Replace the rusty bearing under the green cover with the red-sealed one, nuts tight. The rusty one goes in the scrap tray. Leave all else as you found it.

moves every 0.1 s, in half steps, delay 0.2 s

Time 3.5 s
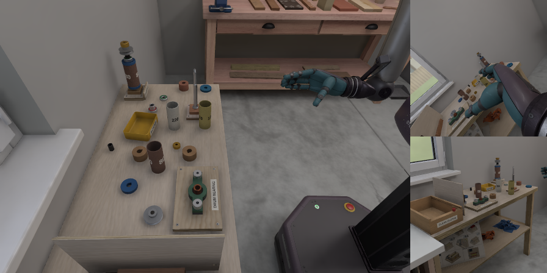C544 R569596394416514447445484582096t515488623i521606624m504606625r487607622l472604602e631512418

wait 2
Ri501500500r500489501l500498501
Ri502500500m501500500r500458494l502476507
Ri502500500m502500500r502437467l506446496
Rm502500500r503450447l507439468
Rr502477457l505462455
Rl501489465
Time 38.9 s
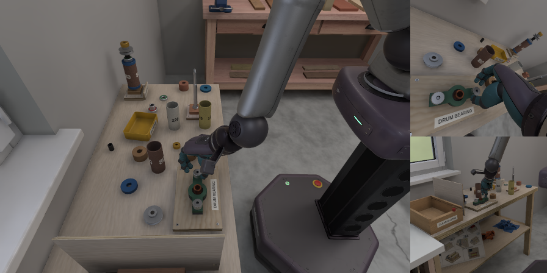C544 R495632348498600500425499566033t515523625i524570625m506571626r490541564l478539559e543501360

hold
hold
hold
Rt500502500i500499500m500498500
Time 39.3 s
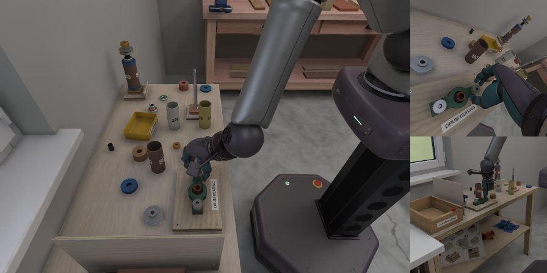C544 R496633348500600500432500573033t515523625i524570625m506571626r490541566l479539559e542502360

Rt500506500i500495500m500494500
R502502502t500506500
Rt500506500i500495500m500494500
Rt500505500i500495500m500494500
Rt500505500i500495500m500494500
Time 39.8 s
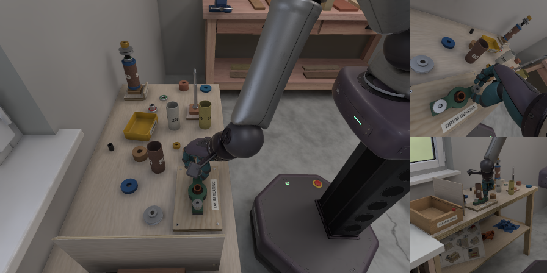C544 R496633348500600500432500573021t515529625i524565625m506565626r490541566l479539559e542503359

R500498502500494500500t500502499i500499500m500498499
R500498502500462500500t501510497i499496499m500494497r500500499
R498498500500426500500t502520493i498492497m499490495r500500497l500500497
R500498502500398500500t502526490i498489496m499487494
R502498502500384500500m499488495r500500497e502482579
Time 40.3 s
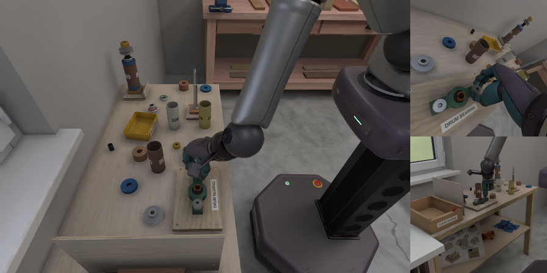C544 R495633348500600500425500567017t515530625i524562626m507563626r490541565l479539559e543501360

R502498502500380500500r500500497l501501498e494496626
R502496502498374500500l501501498
R502496500498370500500t502524491r500500497l501501498
R502496500498362500500l500500498
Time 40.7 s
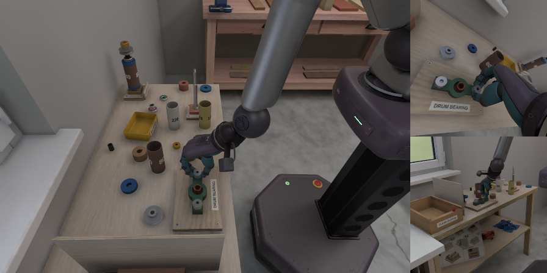C544 R496633348500600501401500512015t515531624i524561625m506562625r490541561l479540555e543500375

R502496500498356500500r500501497l500500498
R502496502498352500500
R501494504498354502500t504525491i499493498r500501498l500501498e524630699
R499492506498390502500
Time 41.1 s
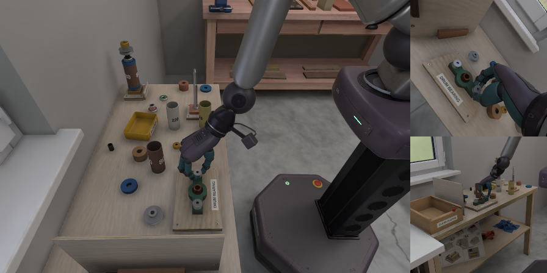C544 R496633347501600500419501441015t513530624i523560624m505562625r490541558l479541553e544507405

R499488504r499501498
R498488502497472503500
hold
hold
